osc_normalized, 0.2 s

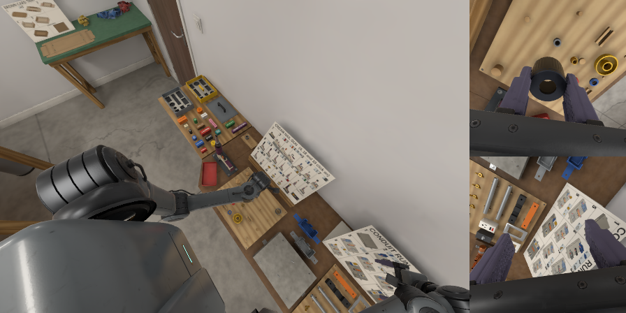R 510 -392 389, 0 0 -100, 74 67 0, 94. L 389 125 184, 0 1 -100, -89 -45 0, 43. Base. Camera 195 48 1054, 24 33 -91, 81 -59 0

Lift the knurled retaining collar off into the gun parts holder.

[0.000, 0.000, 0.000, 0.000, 0.000, 0.000, -1.00, 0.002, -0.203, -0.180, -0.004, -0.010, -0.221, 0.28, 0.000, 0.000, 0.000]
